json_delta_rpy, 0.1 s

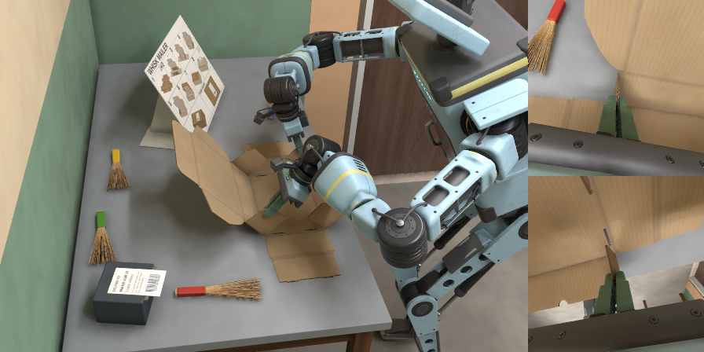R 448 -112 86, -33 -2 -94, 5 -100 0, 4. L 562 160 88, 58 3 -82, 5 -100 0, 4. Base. Camera 691 1309 1062, -8 -80 -60, -100 8 2

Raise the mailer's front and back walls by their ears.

{"right": {"position": {"x": 7.8, "y": 0.5, "z": -3.6}, "rotation": {"roll": -0.4, "pitch": 0.2, "yaw": -0.4}, "grip": 0.04}, "left": {"position": {"x": -9.6, "y": -0.3, "z": -5.9}, "grip": 0.04}}
